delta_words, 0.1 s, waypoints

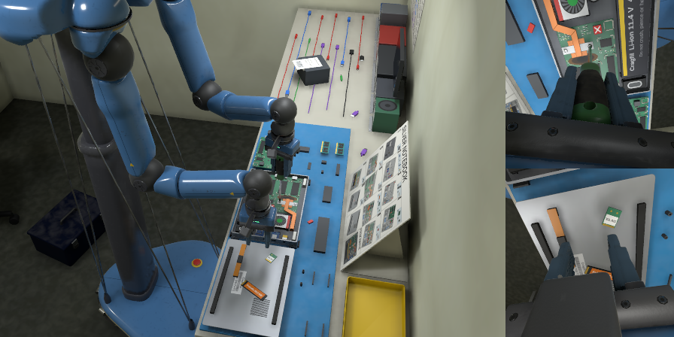R 4 1148 964, 0 100 0, 98 0 -20, 44. L 77 1090 1200, 0 100 0, -83 0 55, 33. Base. Camera 1259, -1 67 74, 100 1 0

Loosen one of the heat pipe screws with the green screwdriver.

R right 0 L left 1 down 1 away 1 ccw 43 close 9 B500500500
